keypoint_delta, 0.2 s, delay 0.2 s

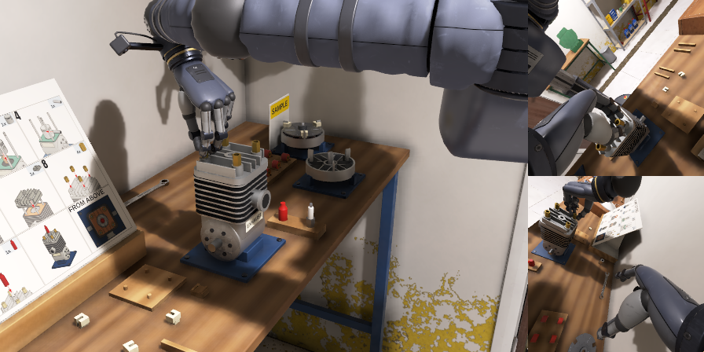R -113 288 1237, 0 100 0, -69 0 -73, 96, tips 15 -12 123, 24 104 125, 7 106 125, -10 40 66, -21 39 59. L -106 361 901, 0 100 0, -67 0 74, 10, tips 14 -34 124, 24 -59 125, 6 -58 126, -10 -43 56, -22 -41 51. Base. Camera 1380, -1 42 91, 100 1 0

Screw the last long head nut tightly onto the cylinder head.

R500500500t500500500i500502499m500500500r500500500l500500500 L500500500493501506505501493t501503500i499496500m500494500r500502505l501502505 B500500500
